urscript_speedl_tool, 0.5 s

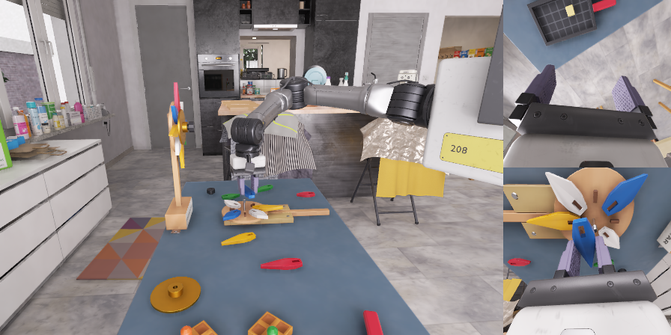R -15 316 803, -1 100 0, -97 -1 -25, 28. L 308 111 203, -24 95 20, 60 -2 80, 94. Base. Camera 1159, 0 30 95, 100 1 0

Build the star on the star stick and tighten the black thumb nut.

speedl(in_tool([-0.088, 0.007, 0.054, 0.01, -0.02, 0.36]), a=5) # right
rq_move(252) # right
speedl(in_tool([0.000, 0.000, 0.000, 0.00, 0.00, 0.00]), a=5) # left
rq_move(0) # left
set_base([0.000, 0.000, 0.000])
